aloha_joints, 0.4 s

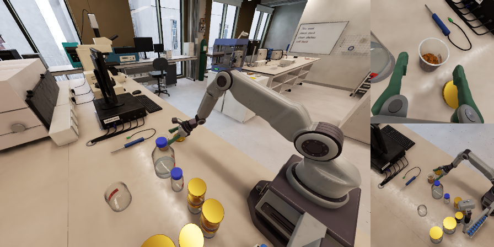R joints -3 67 92 -61 -39 23, 557 148 1009, 53 58 -62, 74 -68 0, 100. Camera 70 406 1484, 65 -50 -57, -61 -79 0
[-0.051, 1.175, 1.611, -1.066, -0.682, 0.405, 1.00]

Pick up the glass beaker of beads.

[-0.105, 1.338, 1.376, -1.077, -0.629, 0.487, 1.00]
